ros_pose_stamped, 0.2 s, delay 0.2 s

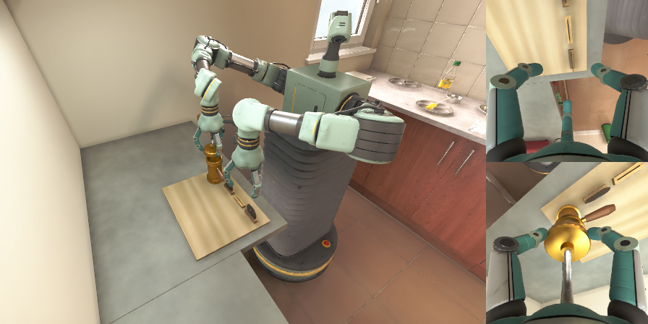R 470 -99 163, 0 0 -100, 89 46 -1, 68, tips 0 -41 146, 37 22 146, -36 21 146. L 470 143 168, 0 0 -100, -93 -38 0, 84, tips 0 50 146, 43 -25 146, -44 -24 146. Base. Camera 770 580 668, -43 -66 -61, -85 53 2
right_pose: {position: {x: 0.4704, y: -0.0986, z: 0.1632}, orientation: {x: -0.519, y: -0.855, z: 0.003, w: 0.001}}
right_gripper: {position: 0.0679}
right_thumb: {thumb_x: 0.0000, thumb_y: -0.0412, thumb_z: 0.1463}
right_index: {index_x: 0.0370, index_y: 0.0216, index_z: 0.1459}
right_middle: {middle_x: -0.0361, middle_y: 0.0212, middle_z: 0.1459}
left_pose: {position: {x: 0.4701, y: 0.1432, z: 0.1679}, orientation: {x: 0.829, y: -0.559, z: 0.000, w: 0.001}}
left_gripper: {position: 0.0836}
left_thumb: {thumb_x: 0.0000, thumb_y: 0.0496, thumb_z: 0.1463}
left_index: {index_x: 0.0430, index_y: -0.0254, index_z: 0.1463}
left_middle: {middle_x: -0.0435, middle_y: -0.0244, middle_z: 0.1463}
base: {forward: 0.0000, left: 0.0000, turn_left: 0.000}

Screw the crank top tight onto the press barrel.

right_pose: {position: {x: 0.4701, y: -0.0927, z: 0.1473}, orientation: {x: -0.510, y: -0.860, z: 0.000, w: 0.002}}
right_gripper: {position: 0.0532}
right_thumb: {thumb_x: 0.0000, thumb_y: -0.0094, thumb_z: 0.1359}
right_index: {index_x: -0.0068, index_y: -0.0017, index_z: 0.1209}
right_middle: {middle_x: 0.0076, middle_y: 0.0001, middle_z: 0.1220}
left_pose: {position: {x: 0.4706, y: 0.1431, z: 0.1678}, orientation: {x: 0.830, y: -0.557, z: -0.001, w: 0.001}}
left_gripper: {position: 0.0840}
left_thumb: {thumb_x: 0.0000, thumb_y: 0.0498, thumb_z: 0.1463}
left_index: {index_x: 0.0430, index_y: -0.0255, index_z: 0.1463}
left_middle: {middle_x: -0.0438, middle_y: -0.0247, middle_z: 0.1463}
base: {forward: 0.0000, left: 0.0001, turn_left: 0.001}
